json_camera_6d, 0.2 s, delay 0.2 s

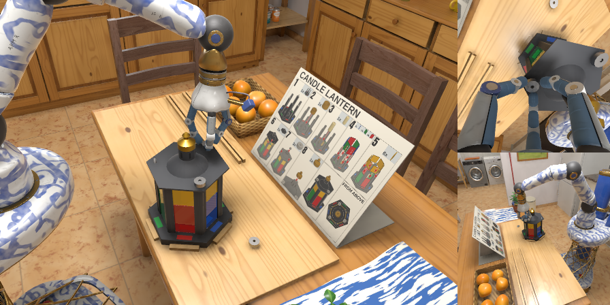R -49 -28 934, -9 85 51, -80 25 -55, 26, tips 0 -21 146, 17 11 145, -19 10 147. Base. Camera 763, 3 -79 -61
{"arm": {"position": [-0.049, -0.028, 0.934], "rotation": [0.599, 0.457, -0.658, -0.796, 0.247, -0.553], "gripper": 0.026, "thumb": [0.000, -0.021, 0.146], "index": [0.017, 0.011, 0.145], "middle": [-0.019, 0.010, 0.147]}, "base": [0.000, 0.000, 0.000]}

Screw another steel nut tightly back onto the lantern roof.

{"arm": {"position": [-0.049, -0.031, 0.931], "rotation": [0.994, 0.106, -0.015, -0.067, 0.509, -0.858], "gripper": 0.028, "thumb": [0.000, -0.022, 0.147], "index": [0.019, 0.011, 0.146], "middle": [-0.019, 0.011, 0.147]}, "base": [0.000, 0.000, 0.000]}
